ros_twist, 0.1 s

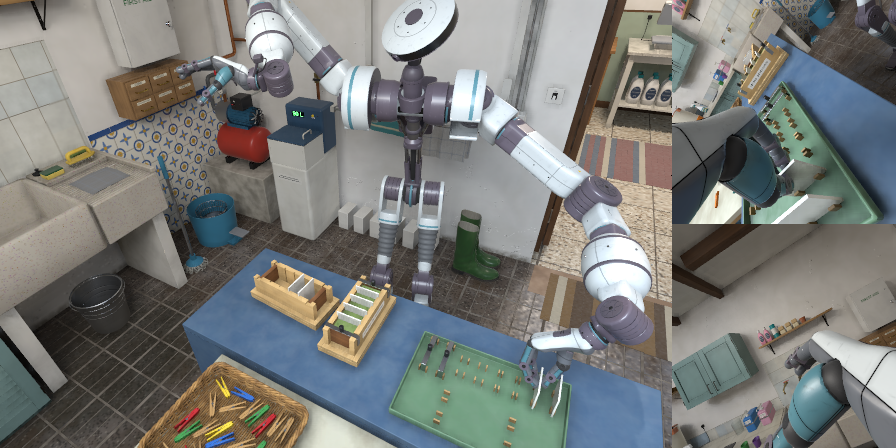R 473 -581 668, 68 -67 -30, -55 -73 39, 119, tips 21 -14 152, 30 130 154, 6 130 155. L 768 465 76, 36 -6 -93, 18 98 0, 0, tips 22 -48 153, 30 -67 154, 6 -67 154. Base. Camera 1494 212 1024, -76 -28 -58, -31 95 -5

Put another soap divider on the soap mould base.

right_twist: {linear: {x: 0.000, y: 0.000, z: 0.000}, angular: {x: 0.00, y: 0.00, z: 0.00}}
right_gripper: {position: 0.119}
right_thumb: {thumb_x: 0.000, thumb_y: 0.000, thumb_z: 0.000}
right_index: {index_x: 0.000, index_y: 0.000, index_z: 0.000}
right_middle: {middle_x: 0.000, middle_y: 0.000, middle_z: 0.000}
left_twist: {linear: {x: -0.001, y: 0.000, z: 0.048}, angular: {x: 0.00, y: 0.00, z: 0.00}}
left_gripper: {position: 0.000}
left_thumb: {thumb_x: 0.000, thumb_y: 0.000, thumb_z: 0.000}
left_index: {index_x: 0.001, index_y: 0.018, index_z: -0.011}
left_middle: {middle_x: 0.001, middle_y: 0.010, middle_z: 0.005}
cmd_vel: {linear: {x: 0.000, y: 0.000}, angular: {z: 0.00}}
